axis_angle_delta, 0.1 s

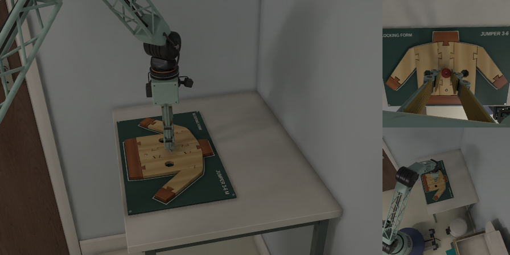R 594 604 69, 0 0 -100, -15 -99 0, 32. Base. Camera 440 -657 903, 15 83 -53, 98 -20 -3

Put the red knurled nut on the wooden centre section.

position: 0.1 0.0 -0.5; rotation: -0.98 -0.20 -0.01 0.7; gripper: 2.0
base: 0.0 0.0 0.0
